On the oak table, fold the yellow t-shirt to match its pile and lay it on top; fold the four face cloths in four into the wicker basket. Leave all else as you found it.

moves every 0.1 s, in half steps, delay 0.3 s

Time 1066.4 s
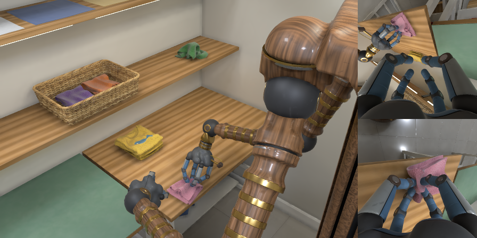C533 R507790556467588467406466504016t500484676i521502677m502520677r485500677e615704523 L463744498505561579479578441038t500529679i529500679m500472679r471500679e518677359

hold
R502490496500500498500
R498476494502500496500
R496468492504500496500
R496464492504500496500t500521487i468498479m498466477r533500476
R496462492504500496500t500515491i476498485m498473483r525500483
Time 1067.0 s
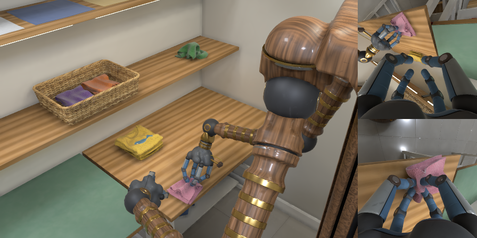C533 R507789556468589467406467504016t500484676i520502676m502520677r485500677e615704523 L463744498505561579479578441038t500529679i529500679m500472679r471500679e518677359

R492458492504500496500t500510495i483498491m498481490r518500489
R490456488504500496500
R488454486504500494500m498481489
R488452484504498494500m498480489
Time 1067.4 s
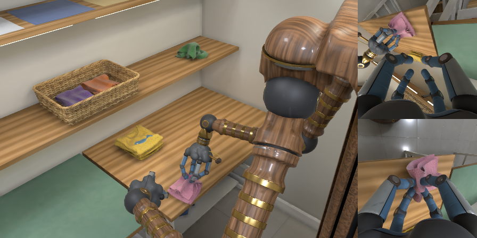C533 R505781554471591470405470503017t500484676i521501677m502520677r485499677e615704522 L463744498505561579479578441038t500529679i529500679m500472679r471500679e518677359

R486450482506498494500
R484450480506500494500
R484450480506500494500
R484450482506500494500
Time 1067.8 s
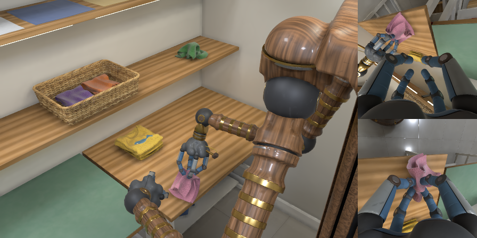C533 R502771551474593473403474502018t500483677i521501677m502520678r484499678e613704521 L463744498505561579479578441038t500529679i529500679m500472679r471500679e518677359

R484452484506502496500
R486456486504506500500t500512493
R488460488502510500500
R490464490502514500500
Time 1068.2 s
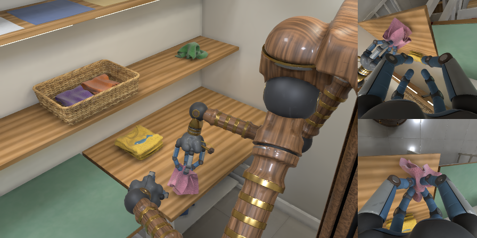C533 R498760547478595478402478501017t500482677i521501677m502520678r484498678e609703520 L463744498505561579479578441038t500529679i529500679m500472679r471500679e518677359

R490466494500518502500
R492470498500522502500
R494474500498526502500
R496476502498530502500
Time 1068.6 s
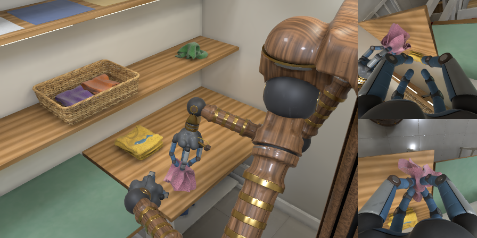C533 R495752545477596482403478509017t500483677i521500677m502520678r484498678e607702519 L463744498505561579479578441038t500529679i529500679m500472679r471500679e518677359

R498478504498534502500
R500480506496536504500
R500482508496536504500
R500482508498534504500
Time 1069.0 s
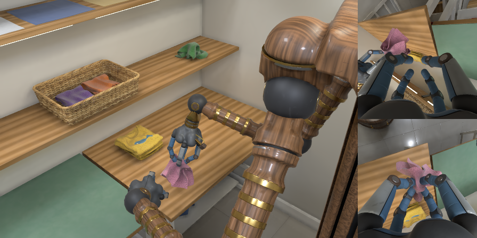C533 R493746545472595486407477529017t500483677i521500677m503519678r485499678e608702518 L463744498505561579479578441038t500529679i529500679m500472679r471500679e518677359

R500482508498534504500
R500482510498534506500
R500482510498532506500
R500480510500530504500
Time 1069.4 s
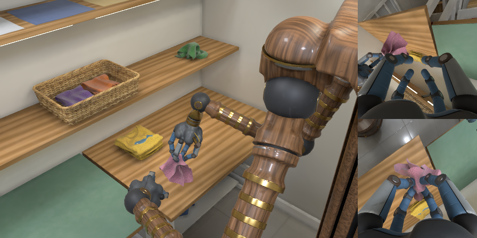C533 R492742547467594493419476553017t500483677i522499677m505519678r485500677e610703517 L463744498505561579479578441038t500529679i529500679m500472679r471500679e518677359

R500480508502528504500
R500478508502526506500t500513492i479502488m495479487r520500487e500502488
R500476506502524506500t500516491i475502485m494475484r524500484
R498474504502524506500t500519489i471502482m494471481r528499481
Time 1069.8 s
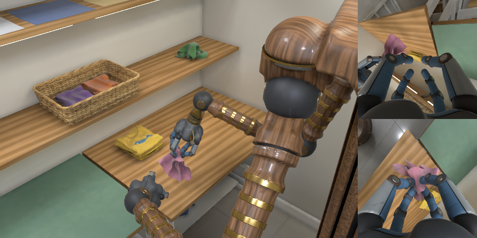C533 R491738549462593500435473571016t500483677i522498677m505519678r485500677e612704516 L463744498505561579479578441038t500529679i529500679m500472679r471500679e518677359

R498474506502526506500t500521486i467502478m494467477r531499477
R498474504502524506500t500523484i464502474m494463473r534499473
R496472502502522506500t500525482i460502471m493460469r537498469
R496470502504522508500
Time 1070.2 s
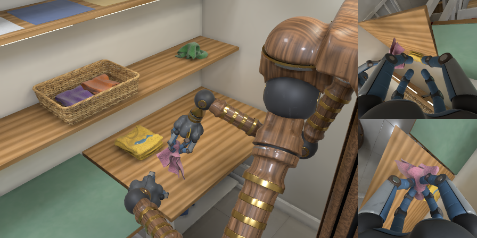C533 R490733551459591509451470582014t500485677i522498677m507519677r486502677e613704514 L463744498505561579479578441038t500529679i529500679m500472679r471500679e518677359

R496472502504522508500
R498472502504522506500
R496472502504522506500
R496474502502520506500
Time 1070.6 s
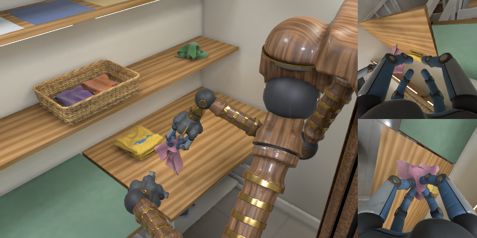C533 R489728552457589518467466588013t500486676i521498677m507518677r487502676e612704513 L463744498505561579479578441038t500529679i529500679m500472679r471500679e518677359

R498474502502518506500
R498474502504518506500
R498474500504518506500
R498474498504518506500
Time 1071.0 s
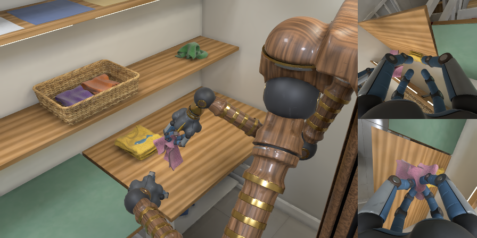C533 R487722553457586526483463591013t500486676i521498677m508518677r487503676e611704511 L463744498505561579479578441038t500529679i529500679m500472679r471500679e518677359

R498476500504516506500
R498478500502514506500r536497470
R498480500502514506500
R498482500504514504500
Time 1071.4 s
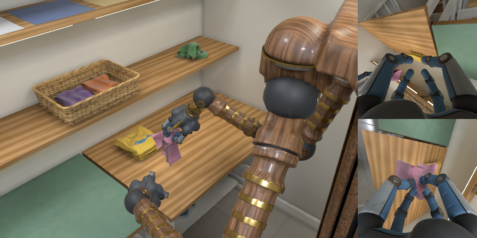C533 R486716553457583534496460592012t500486675i522497677m509518677r487503676e609703510 L463744498505561579479578441038t500529679i529500679m500472679r471500679e518677359

R500484500504512504500
hold
hold
hold
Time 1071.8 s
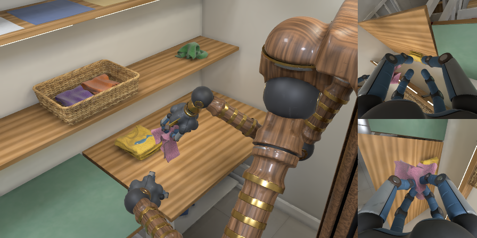C533 R485712553458581540506458591012t500486675i522497677m509518677r488504676e607703509 L463744498505561579479578441038t500529679i529500679m500472679r471500679e518677359

hold
hold
hold
hold
hold
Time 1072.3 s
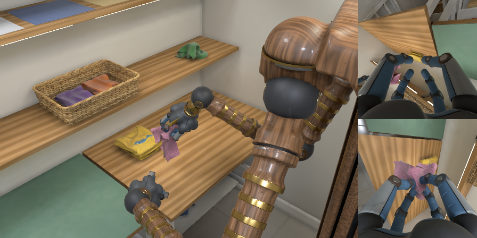C533 R485712553458581541508458590012t500486675i522497677m509518677r488504676e607702509 L463744498505561579479578441038t500529679i529500679m500472679r471500679e518677359

R504498502
R504490502
R500474500500502502500
R496458500502502504500
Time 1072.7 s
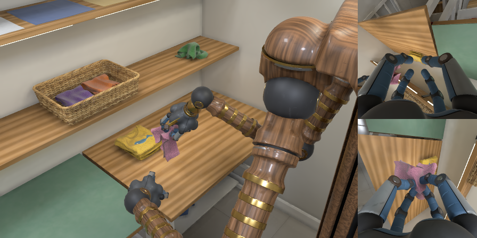C533 R485712553458581541508458590012t500486675i522497677m509518677r488504676e607702509 L463744498505561579479578441038t500529679i529500679m500472679r471500679e518677359

R496450500504502504500
R496444502504502504500
R494438502506500506500
R494434500506500506500
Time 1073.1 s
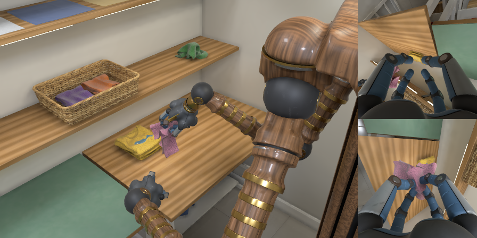C533 R484705554456579542509457590012t500486675i522497677m509518677r488504676e605702509 L463744498505561579479578441038t500529679i529500679m500472679r471500679e518677359

R494430500506502506500
R492426500506502508500
R492424500508502508500
R492420500508502508500
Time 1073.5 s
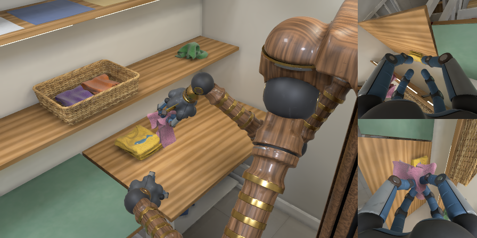C533 R482692554453576545510454588012t500487675i522498677m509518677r488504676e600700508 L463744498505561579479578441038t500529679i529500679m500472679r471500679e518677359

R492420500508500508500e464478488
R492422500508500510500
R492424498508502510500
R494426500510502510500
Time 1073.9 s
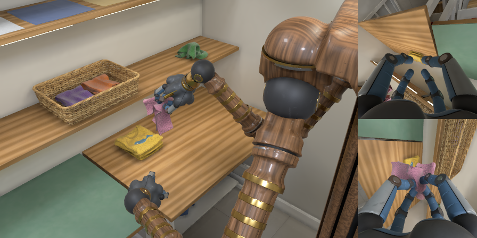C533 R480675554449571549513450586012t500487675i522498677m509518677r488504676e592696507 L463744498505561579479578441038t500529679i529500679m500472679r471500679e518677359

R492426500510500510500
R494430500508500510500
R494434498508502510500
R494442498508502508500
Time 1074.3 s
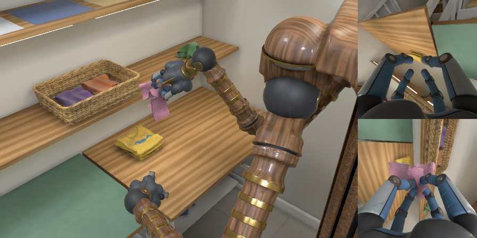C533 R477658554445564553516446582012t500487675i522498677m509519677r488504676e585691506 L463744498505561579479578441038t500529679i529500679m500472679r471500679e518677359

R496446498508500508500
R498452500508500508500
R498458498506500508500
R498472498
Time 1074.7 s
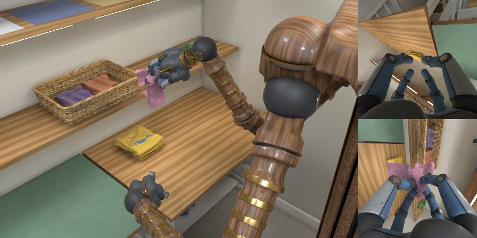C533 R475644554442558557520442579012t500487675i522498677m509519677r488504676e579687505 L463744498505561579479578441038t500529679i529500679m500472679r471500679e518677359

R502486500502500504500
hold
hold
hold
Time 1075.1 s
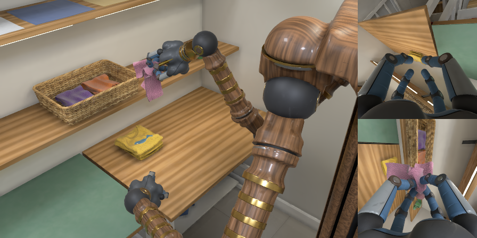C533 R473637554439554559522440577012t500487675i522498677m509519678r488504675e576684505 L463744498505561579479578441038t500529679i529500679m500472679r471500679e518677359

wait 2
B502500500
B509499500
B519498500
B529497500
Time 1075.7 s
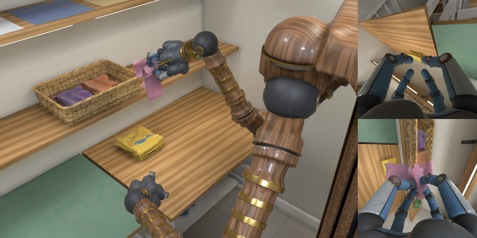C533 R473637554439553559522440577012t500487675i522498677m509519678r488504675e576685505 L463744498505561579479578441038t500529679i529500679m500472679r471500679e518677359

B536496500
B542495500
B546495500
B548495501
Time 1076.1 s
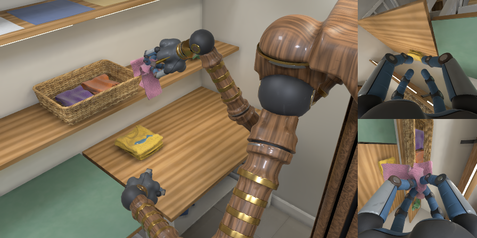C533 R469636559439553559522440577012t500487675i522498677m509519678r488504675e571685511 L459744503505561579478578441038t500529679i529500679m500472679r471500679e513677366

B547495501
B543496500
B538496500
B532497500
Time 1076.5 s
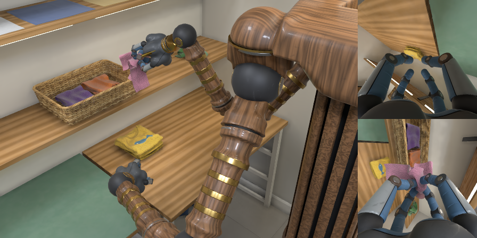C533 R456637575439553559522440577012t500487675i522498677m509519678r488504675e558685526 L446744520505562579479578441038t500529679i529500679m500472679r471500679e500677381

B524497500
B515498500
hold
hold
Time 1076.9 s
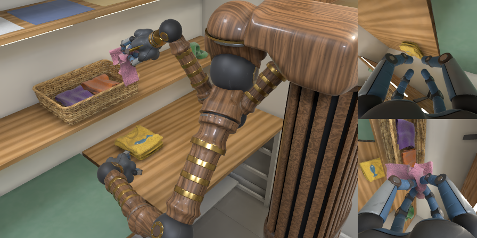C533 R444637588439553558522440577012t500487675i522498677m509519678r488504675e547685539 L434744533505562579479578441038t500529679i529500679m500472679r471500679e489677394

hold
hold
hold
hold
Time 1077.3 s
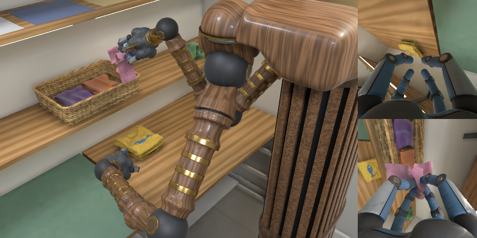C533 R442637591439553559522440577012t500487675i522498677m509519678r488504675e545685542 L432744536505561579479578441038t500529679i529500679m500472679r471500679e487677396

hold
hold
hold
hold
